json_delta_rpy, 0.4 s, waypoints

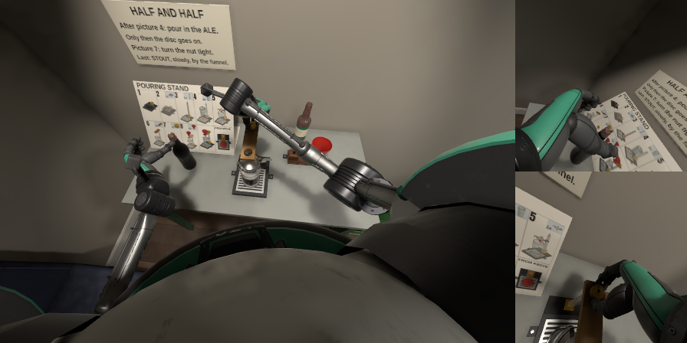R 503 -104 251, 2 0 -100, 77 -64 2, 24, tips 15 28 124, 24 69 126, 6 66 125, -10 43 56, -22 41 51. L 461 209 292, 90 -33 -27, -35 -94 0, 88, tips 15 5 124, 21 -98 126, 4 -98 125, -13 -98 121, -28 -97 106. Base. Head -14 60. Camera 68 -15 703, 47 -12 -87, -24 -97 0

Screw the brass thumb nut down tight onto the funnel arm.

{"right": {"position": {"x": -4.4, "y": 1.0, "z": -0.1}, "rotation": {"roll": -1.3, "pitch": 0.7, "yaw": 49.2}, "grip": 0.42, "thumb": {"thumb_x": 0.2, "thumb_y": -9.0, "thumb_z": 0.1}, "index": {"index_x": 0.0, "index_y": 6.2, "index_z": 0.0}, "middle": {"middle_x": 0.0, "middle_y": 9.2, "middle_z": 0.1}, "ring": {"ring_x": 0.0, "ring_y": -1.5, "ring_z": 3.5}, "little": {"little_x": 1.0, "little_y": -1.0, "little_z": 3.0}}, "left": {"position": {"x": -0.3, "y": -0.7, "z": 0.3}, "thumb": {"thumb_x": -0.3, "thumb_y": -0.4, "thumb_z": 0.0}, "index": {"index_x": -0.1, "index_y": 0.9, "index_z": 0.0}, "middle": {"middle_x": 0.0, "middle_y": -0.2, "middle_z": 0.0}, "ring": {"ring_x": 0.0, "ring_y": 0.2, "ring_z": -0.1}, "little": {"little_x": -0.2, "little_y": -1.2, "little_z": -0.4}}, "base": {"forward": 0.1, "left": -0.1, "turn_left": 0.0}, "head": {"pan": 0.1, "tilt": -0.2}}
